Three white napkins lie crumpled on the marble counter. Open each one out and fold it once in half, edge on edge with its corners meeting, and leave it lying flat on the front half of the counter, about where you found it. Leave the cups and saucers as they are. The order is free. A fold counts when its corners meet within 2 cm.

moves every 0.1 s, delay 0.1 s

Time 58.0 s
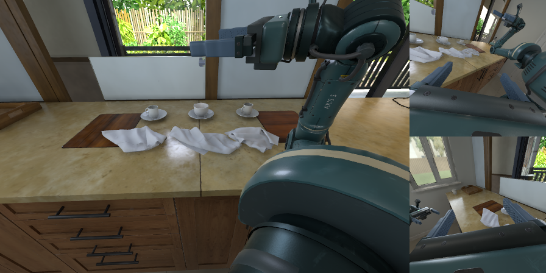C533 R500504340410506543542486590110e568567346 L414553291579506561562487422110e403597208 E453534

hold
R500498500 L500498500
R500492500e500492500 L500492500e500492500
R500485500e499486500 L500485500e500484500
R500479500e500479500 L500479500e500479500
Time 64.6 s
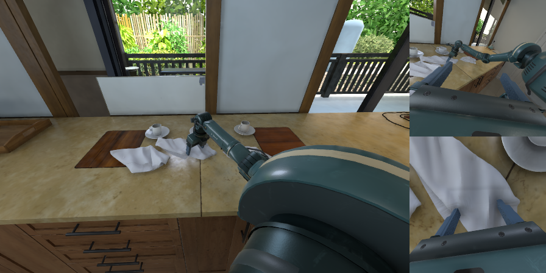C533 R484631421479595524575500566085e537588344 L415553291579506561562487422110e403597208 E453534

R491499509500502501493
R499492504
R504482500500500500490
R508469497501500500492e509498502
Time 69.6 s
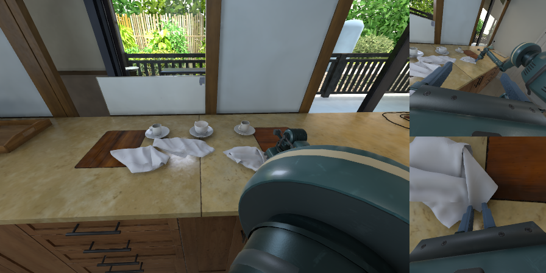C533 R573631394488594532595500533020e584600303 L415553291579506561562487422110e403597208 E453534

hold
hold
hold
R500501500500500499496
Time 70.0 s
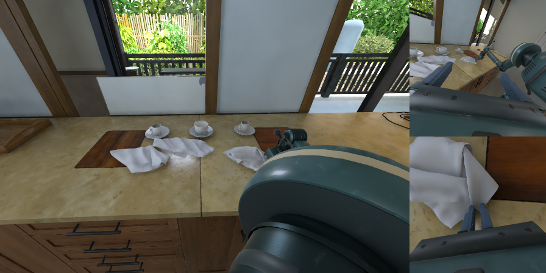C533 R573631394488594533595500533013e584600303 L415553291579506561562487422110e403597208 E453534

hold
R501501500500500500497
hold
R500501501500500500508
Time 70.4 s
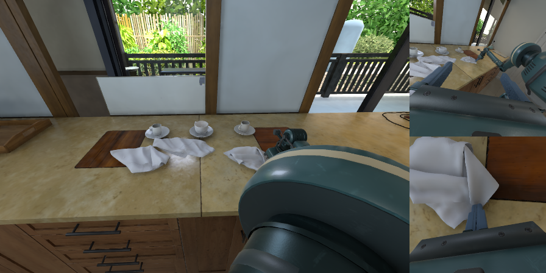C533 R573631393489594533594500533000e584600303 L415553291579506561562487422110e403597208 E453534

R500501501
hold
R500501500500500500494
hold
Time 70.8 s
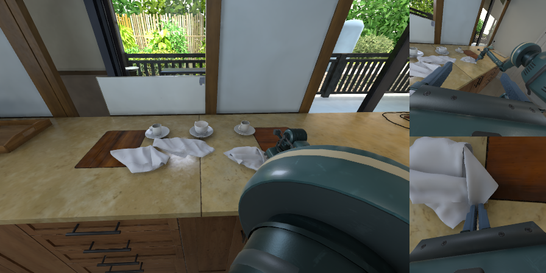C533 R573631394489594533594500533006e584600303 L415553291579506561562487422110e403597208 E453534

hold
hold
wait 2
R500496499500500500510
R501492498500500500525
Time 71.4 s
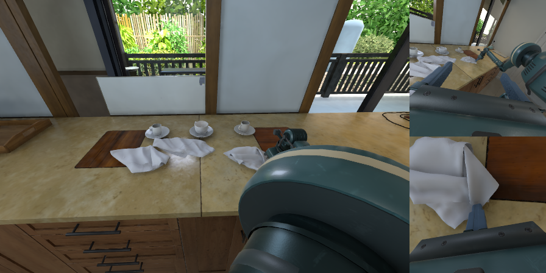C533 R573631393489594533595500533000e584599303 L415553291579506561562487422110e403597208 E453534

R501488497
R501487496500500500535
R501488496e500500501
R501491496
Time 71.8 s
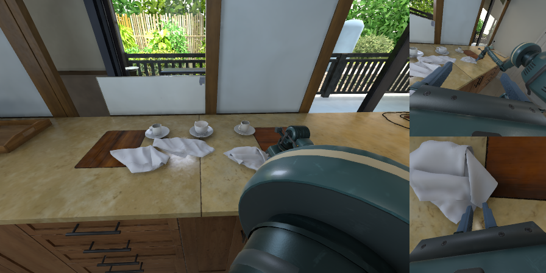C533 R574627392488594533594500533027e585599302 L415553291579506561562487422110e403597208 E453534

R501493497
R501494498
hold
hold
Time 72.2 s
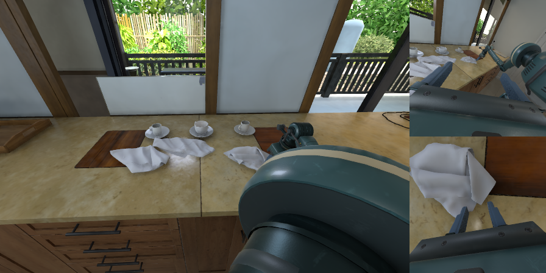C533 R574623391489594533595500533044e585598302 L415552291579506561562487422110e403597208 E453534

hold
R501501501502499501495
R502502501504498502491
R502505501507497505500
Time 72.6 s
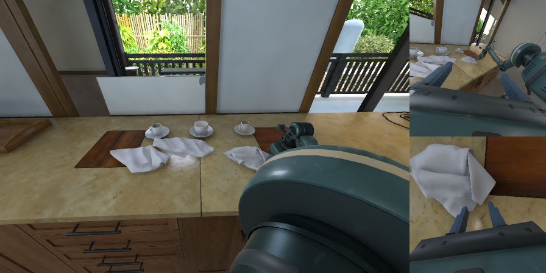C533 R574623391488593534594500533044e585599302 L415552291579506561562487422110e403597208 E453534

R502506502510496507486
R503507503512496508500
R504506503513496508500
R503506503511496508500
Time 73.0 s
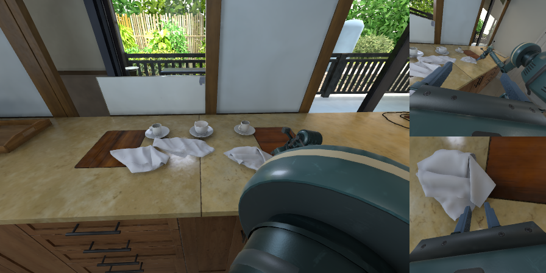C533 R575626392477586545592504539030e583603296 L415552291579506561562487422110e403597208 E453534

R501506503509497506500
R500507504506498503500
R498507505503499502500
R497507506
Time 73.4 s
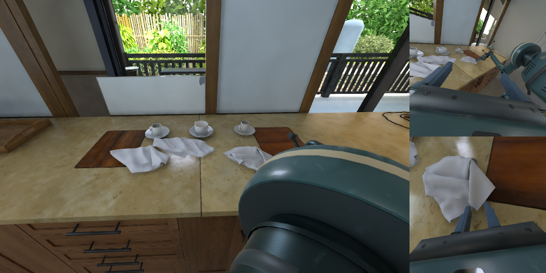C533 R576629394467577555590507544030e579606292 L415552291579506561562487422110e403597208 E453534

R498507505
R499504504
R499504503
hold
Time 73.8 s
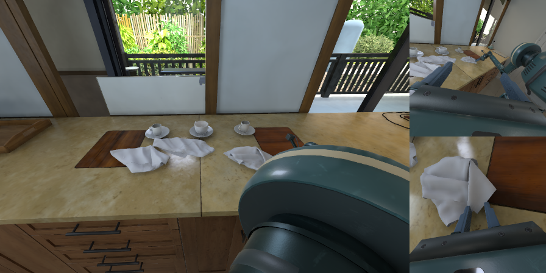C533 R576630395467576556590507544030e579606293 L415552291579506561562487422110e403597209 E453534

hold
R499501502
R499497501500499500497
R499493500500497500500
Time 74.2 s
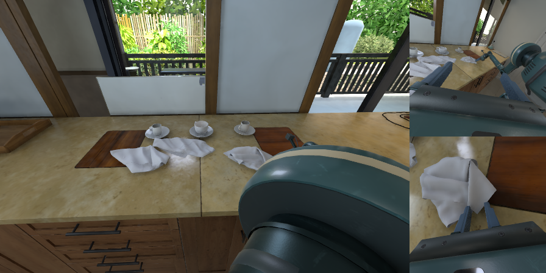C533 R575630396467576555590507544030e579606293 L415552291579506561562487422110e403597208 E453534

R499490499499495499500e503496505
R499492499499490498500
R498497500499486498500
R498499500498484498500
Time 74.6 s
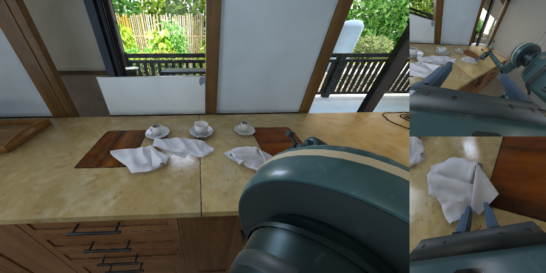C533 R575627395461578549582505556027e582603296 L415553291579506561562487422110e403597208 E453534

R497499500498484498497
R497499499499483497500
R498500499499484497500
R498501500499487498500
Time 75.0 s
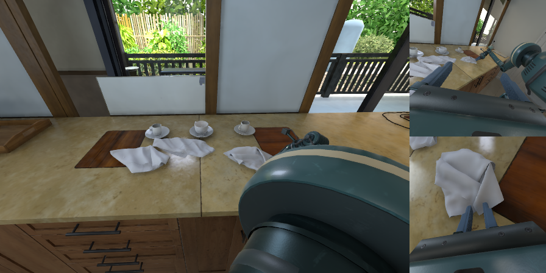C533 R573627395454581537566504575024e586598302 L415553291579506561562487422110e403597208 E453534

R499503500499490498500
R499507499499494499500
R499509500
R500508500
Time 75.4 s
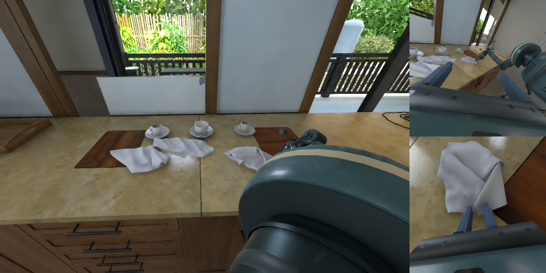C533 R573629395452582531558504581024e587596304 L415553291579506561562487422110e403597208 E453534

R500505500
R500503500
hold
hold
R500503499502500498500
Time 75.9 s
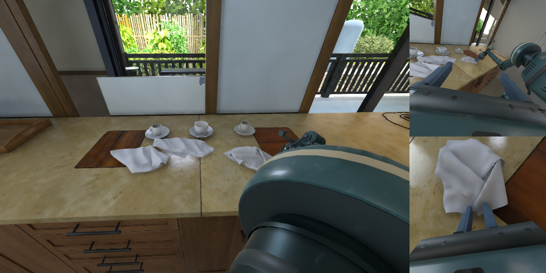C533 R573630395452582531558503581024e586597305 L415553291579506561562487422110e403597208 E453534

R499503498505500496496e496508491
R499502498
R498502498501500499490
R499502498
